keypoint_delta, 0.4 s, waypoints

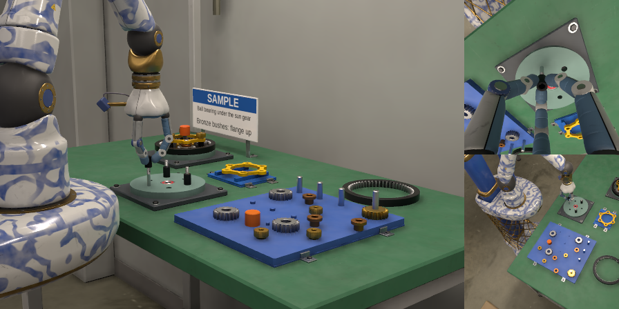R -181 312 1367, -1 100 0, 36 0 93, 11, tips 0 -13 146, 12 7 147, -12 6 146. Base. Camera 1223, 0 22 98, 100 0 0

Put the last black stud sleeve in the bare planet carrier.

R500523500504500510496500490t500508496i489493494m509495495 B500500500
